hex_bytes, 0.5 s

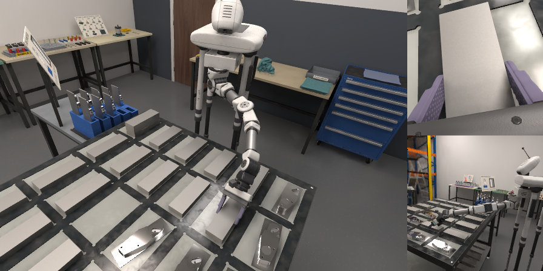R 150 800 563, -40 70 -59, -83 0 56, 75. Base. Camera 820, 4 58 81, 100 -6 0

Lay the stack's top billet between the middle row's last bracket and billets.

7D87ED8157FE7EC802337800800800
